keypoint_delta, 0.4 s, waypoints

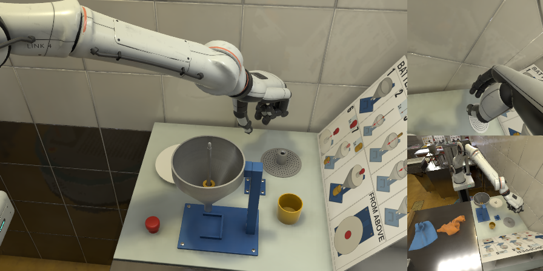R 124 678 796, 7 99 8, 73 -11 68, 29, tips 21 41 177, 34 92 178, 9 92 178, -14 57 94, -30 56 84. Base. Camera 1621, -1 67 74, 100 1 0

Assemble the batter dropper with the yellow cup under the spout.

R528496481495501504516501470t500500500i500500500m500500500r500500499l500500500 B500500500
